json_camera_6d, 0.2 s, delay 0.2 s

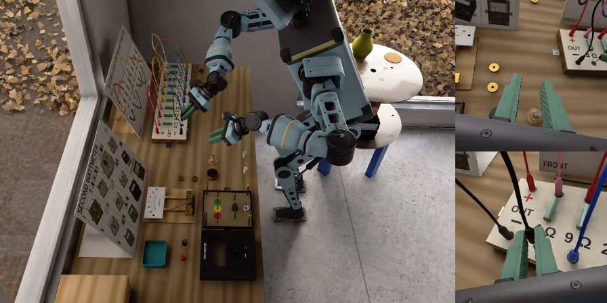R -189 -155 1937, -70 70 15, -52 -64 56, 10. L -60 -51 1715, -79 28 54, 19 -72 67, 24. Base. Camera 1420, 4 -67 -74
{"right": {"position": [-0.189, -0.155, 1.937], "rotation": [-0.492, -0.314, -0.812, -0.521, -0.641, 0.564], "gripper": 0.010}, "left": {"position": [-0.060, -0.051, 1.715], "rotation": [-0.577, -0.635, -0.515, 0.195, -0.719, 0.668], "gripper": 0.024}, "base": [0.000, 0.000, 0.000]}

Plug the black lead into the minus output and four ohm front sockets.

{"right": {"position": [-0.190, -0.154, 1.938], "rotation": [-0.491, -0.311, -0.814, -0.525, -0.640, 0.561], "gripper": 0.000}, "left": {"position": [-0.060, -0.051, 1.715], "rotation": [-0.577, -0.636, -0.512, 0.198, -0.717, 0.668], "gripper": 0.024}, "base": [0.000, 0.000, 0.000]}
